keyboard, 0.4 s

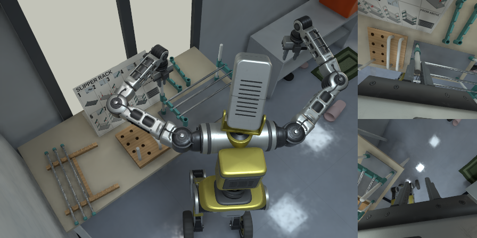R 538 1245 1136, 0 100 0, 100 0 0, 40. L -84 1300 1020, -1 100 1, 79 0 61, 15. Base. Camera 1573, 0 85 53, 100 0 0

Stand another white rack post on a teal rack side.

L> f1 w1 z23
